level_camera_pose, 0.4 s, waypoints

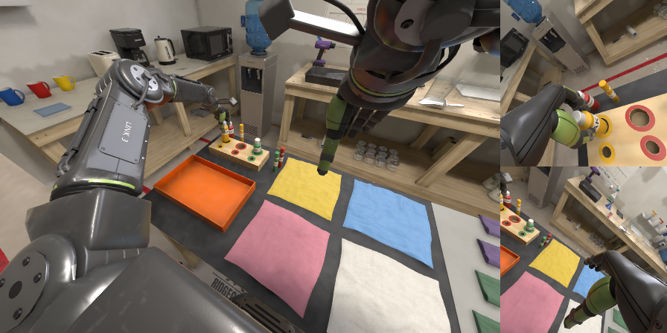R 139 177 227, 0 100 0, 49 0 87, 96, tips 15 -12 123, 21 106 124, 4 106 125, -13 107 122, -28 104 102. L -121 435 703, 1 100 0, -25 0 -97, 28, tips 16 -22 125, 24 -64 125, 5 -65 125, -10 -43 56, -22 -42 51. Base. Head 30 45. Camera 558, 0 71 71, 100 0 0
R535544307500600500549500587096t500500500i500500500m500500500r500500500l500500500 L470609426501600500475500403028t500500500i500500500m500500500r500500500l500500500 B500500500 E500500

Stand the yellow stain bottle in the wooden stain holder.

L470609426502600499475500403014t500484496i500506499m500509496l501501501 B500499500
